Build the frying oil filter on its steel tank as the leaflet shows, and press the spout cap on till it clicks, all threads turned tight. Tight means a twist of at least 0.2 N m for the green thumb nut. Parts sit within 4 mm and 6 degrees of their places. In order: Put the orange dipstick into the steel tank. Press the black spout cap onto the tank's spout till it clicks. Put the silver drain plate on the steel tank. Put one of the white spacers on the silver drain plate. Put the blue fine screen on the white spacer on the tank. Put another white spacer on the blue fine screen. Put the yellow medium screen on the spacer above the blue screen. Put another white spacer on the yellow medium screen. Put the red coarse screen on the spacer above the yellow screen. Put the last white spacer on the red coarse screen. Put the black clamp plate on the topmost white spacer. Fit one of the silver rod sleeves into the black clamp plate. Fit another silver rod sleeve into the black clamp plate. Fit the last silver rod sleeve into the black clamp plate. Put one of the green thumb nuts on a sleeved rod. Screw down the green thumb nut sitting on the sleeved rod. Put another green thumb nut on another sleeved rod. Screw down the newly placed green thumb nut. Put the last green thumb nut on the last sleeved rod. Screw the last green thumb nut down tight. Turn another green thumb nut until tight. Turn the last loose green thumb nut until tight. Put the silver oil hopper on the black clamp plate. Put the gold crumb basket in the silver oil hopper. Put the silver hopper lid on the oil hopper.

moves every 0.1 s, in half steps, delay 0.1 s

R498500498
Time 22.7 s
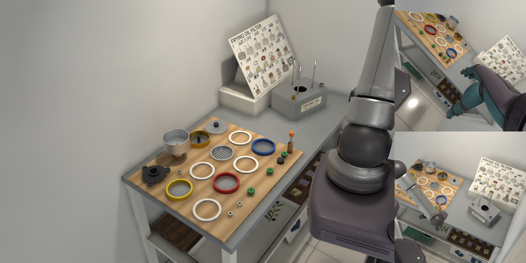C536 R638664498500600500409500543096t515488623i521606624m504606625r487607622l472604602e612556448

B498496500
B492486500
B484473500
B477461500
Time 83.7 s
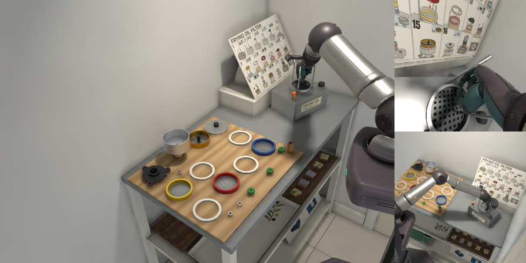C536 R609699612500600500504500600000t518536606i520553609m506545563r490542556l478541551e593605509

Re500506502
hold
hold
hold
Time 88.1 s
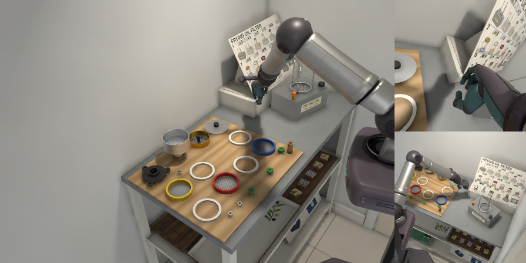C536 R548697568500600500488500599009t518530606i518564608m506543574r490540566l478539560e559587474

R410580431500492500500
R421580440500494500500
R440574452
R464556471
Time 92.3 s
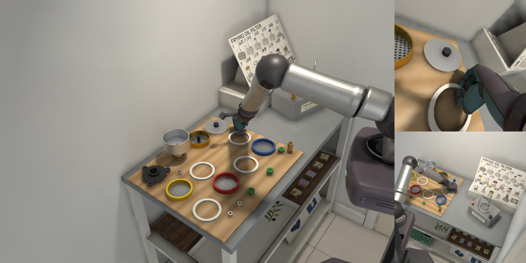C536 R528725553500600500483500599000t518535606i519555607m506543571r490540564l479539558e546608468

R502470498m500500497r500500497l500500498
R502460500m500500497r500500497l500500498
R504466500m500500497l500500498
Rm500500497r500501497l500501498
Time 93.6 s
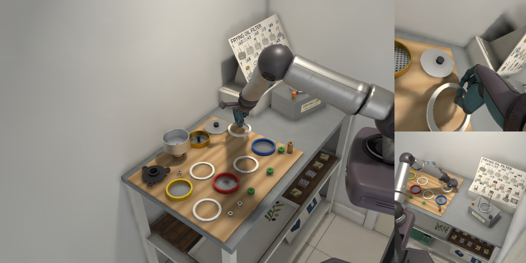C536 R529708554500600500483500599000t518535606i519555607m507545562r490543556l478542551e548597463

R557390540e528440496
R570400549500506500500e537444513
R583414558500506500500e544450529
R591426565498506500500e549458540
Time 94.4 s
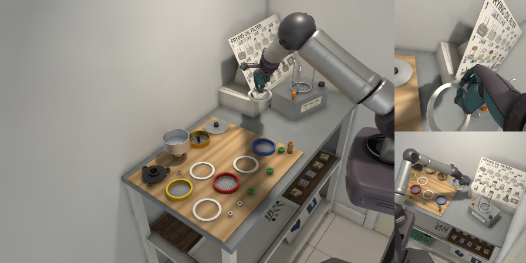C536 R555681572500600500489500599000t518535606i519555607m507545562r490543556l478542551e561581470

R600442570500506500500
R600442570500506500500
R600442570500506500500e544500547
R600442570500506500500
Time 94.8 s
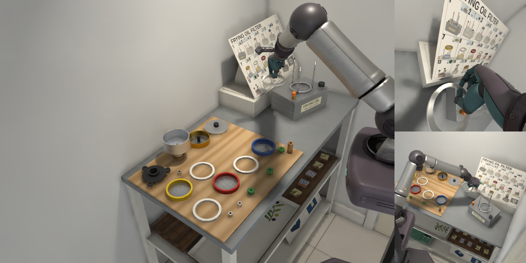C536 R574670586500600500493500600000t518535606i519555607m507545562r490543556l478542551e572578481

R598442571502506500500
R598442571502506500500
R600444570502508500500
R602450570
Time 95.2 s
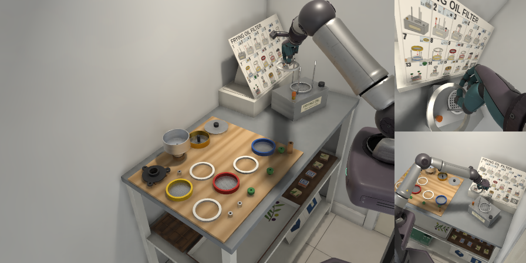C536 R591661599500600500497500600000t518535606i519555607m507545562r490543556l478542551e581580489

R604460572500506500500
R591484563
R570514547
R540526527
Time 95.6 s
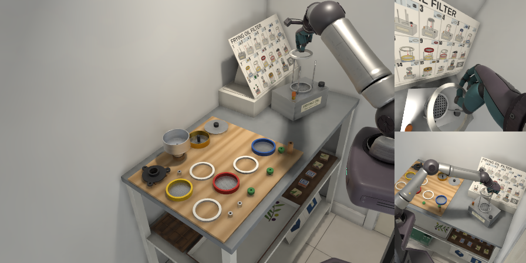C536 R607658610500600500500500600000t518536606i519555607m507545562r490543556l478542551e591585499

R519520511
hold
hold
hold
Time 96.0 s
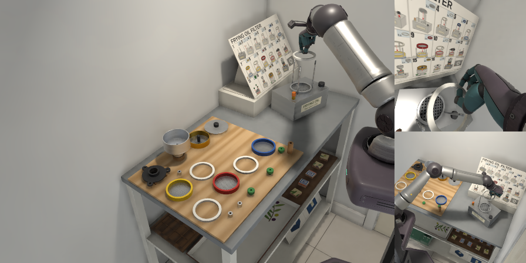C536 R609660612500600500500500600000t518535606i519555607m507545562r490543556l478542551e593587501

hold
hold
R502496494
hold
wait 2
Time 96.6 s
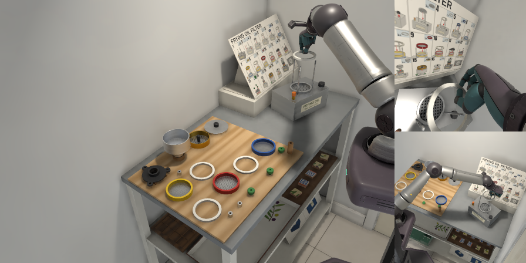C536 R609660612500600500500500600000t518535606i519555607m507545562r490543556l478542551e593586500

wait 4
R500506496
R500516496e492512505
R500524496
R500526496
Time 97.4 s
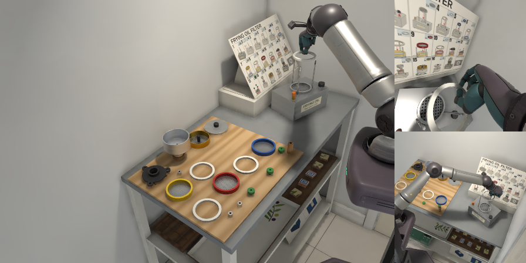C536 R609662612500600500500500600000t518535606i519555607m507545562r490543556l478542551e592588501

R500528496
R500532496
R502546498
R502562498
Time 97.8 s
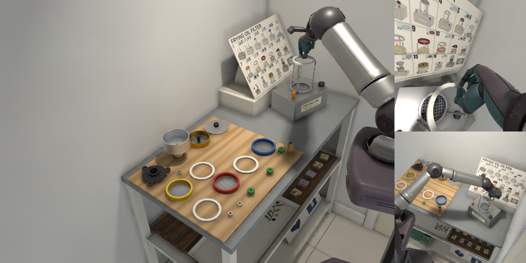C536 R609667611500600500500500600000t518535606i519555607m507545562r490543556l478542551e592589501

R502578498
R502586496
R502588498
R500588496
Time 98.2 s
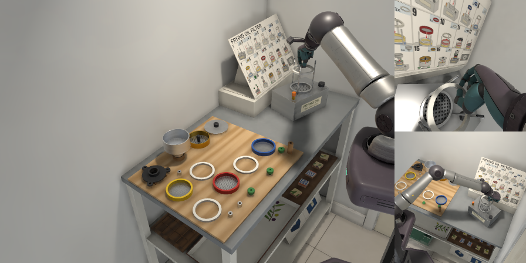C536 R609681612500600500500500600000t518535606i519555607m507545562r490543556l478542551e593596505

R500582498t499504499i501494497
R502572496e503542518
R502554496e501534514
R502534496
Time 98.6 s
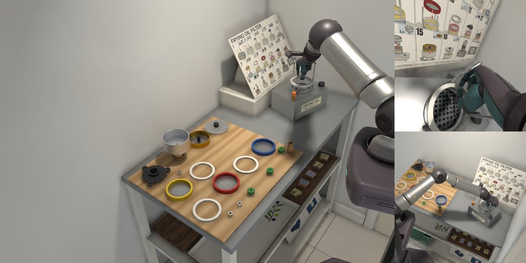C536 R609694612500600500500500600000t517535606i519555607m507545562r490543556l478542551e594601508

R500516498
hold
hold
hold
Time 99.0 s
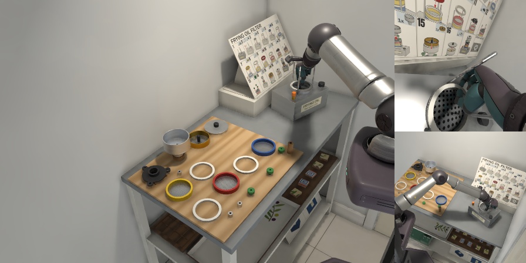C536 R609698612500600500500500600000t517535607i519554607m507545562r490543556l478542551e594604509

R502498498
Rt500504498i501496498
Rt500501499i500499499
Rt500499500i500501500
Rt500497500i499503500
Rt500494502i499505500
Rt500494500i499508500m500499505r500498504l500499501
